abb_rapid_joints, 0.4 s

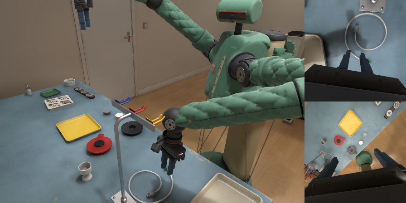R joints 130 4 -114 55 -47 98 -135, 874 87 554, 0 0 -100, 0 -100 0, 110. L joints -5 109 -12 124 89 -62 61, 561 565 87, 11 6 -99, 44 -90 0, 29. Torso joints 591. Camera 677 1093 643, -10 -89 -45, -99 12 -1
T_ROB_R: MoveAbsJ [129.7,4.3,-114.2,55.2,-47.0,97.7,-134.7], vmax, fine, tool0;
T_ROB_R: g_MoveTo 110.0;
T_ROB_L: MoveAbsJ [-5.3,108.7,-11.7,124.3,89.1,-61.8,61.1], vmax, fine, tool0;
T_ROB_L: g_MoveTo 29.3;
Set_torso [590.7];

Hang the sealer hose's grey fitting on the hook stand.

T_ROB_R: MoveAbsJ [129.7,4.5,-114.2,55.3,-47.0,97.7,-134.7], vmax, fine, tool0;
T_ROB_L: MoveAbsJ [-20.0,106.1,0.9,116.4,87.3,-61.3,58.6], vmax, fine, tool0;
